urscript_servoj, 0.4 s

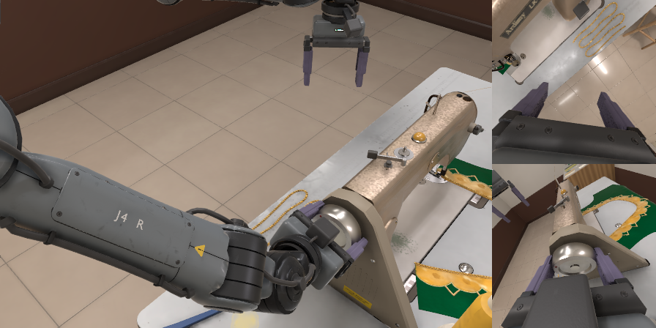R joints -1 56 -38 80 -16 33 45, 426 -307 937, 54 74 -39, 71 -66 -27, 76. L joints 12 -6 -27 91 29 -102 85, 462 43 998, 0 -12 -99, -100 7 -1, 94. Torso joints 633. Base. Camera 292 -786 1485, -1 76 -65, 100 0 -1
servoj([-0.0247, 0.9751, -0.6645, 1.4017, -0.2851, 0.5771, 0.7920]) # right
rq_move(48) # right
servoj([0.2012, -0.1093, -0.4683, 1.5801, 0.5099, -1.7772, 1.4803]) # left
rq_move(0) # left
set_torso([0.633])
set_base([0.000, 0.000, 0.0000])

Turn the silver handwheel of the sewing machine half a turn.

servoj([-0.1009, 0.9883, -0.6650, 1.4877, -0.1091, 0.4564, 0.5726]) # right
rq_move(76) # right
servoj([0.2026, -0.1092, -0.4685, 1.5797, 0.5098, -1.7775, 1.4806]) # left
set_base([0.000, 0.000, -0.0002])
